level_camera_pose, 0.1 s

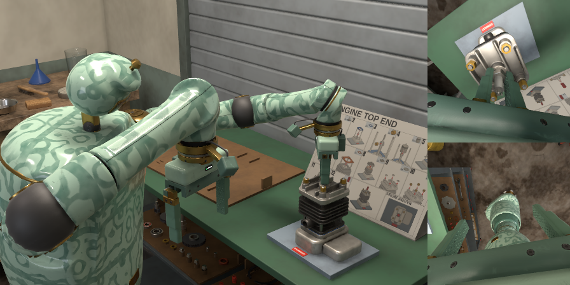R -38 488 840, 0 100 0, -65 0 -76, 110. L 264 625 1278, 0 100 0, 9 0 100, 20. Base. Camera 833, -1 38 93, 100 3 0
R491622460500600500435500424110 L566656569500600500509500600020 B500500500

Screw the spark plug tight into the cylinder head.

L566656570500600499558500582000
